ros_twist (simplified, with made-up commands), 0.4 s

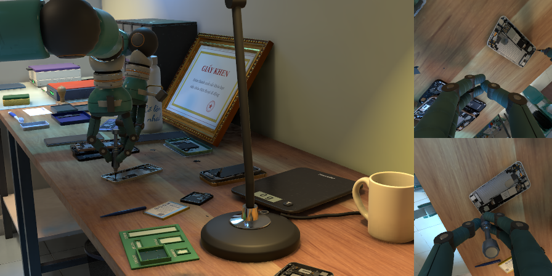R 506 -123 63, 0 0 -100, 97 -26 0, 3, tips 0 -11 144, 12 9 146, -12 11 145. L 581 20 57, -28 -12 -95, -70 -65 29, 0, tips 0 4 144, 12 -4 146, -12 -5 146. Base. Camera 172 -1256 391, 43 87 -25, 90 -45 -2

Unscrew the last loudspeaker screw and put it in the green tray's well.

right_twist: {linear: {x: -0.005, y: 0.001, z: 0.000}, angular: {x: -0.01, y: 0.00, z: 1.21}}
right_gripper: {position: 0.000}
right_thumb: {thumb_x: 0.000, thumb_y: 0.000, thumb_z: 0.000}
right_index: {index_x: 0.000, index_y: 0.000, index_z: 0.000}
right_middle: {middle_x: 0.000, middle_y: 0.000, middle_z: 0.000}
left_twist: {linear: {x: 0.000, y: 0.000, z: 0.000}, angular: {x: 0.00, y: 0.00, z: 0.00}}
left_gripper: {position: 0.000}
left_thumb: {thumb_x: 0.000, thumb_y: 0.000, thumb_z: 0.000}
left_index: {index_x: 0.000, index_y: 0.000, index_z: 0.000}
left_middle: {middle_x: 0.000, middle_y: 0.000, middle_z: 0.000}
cmd_vel: {linear: {x: 0.000, y: 0.000}, angular: {z: 0.000}}
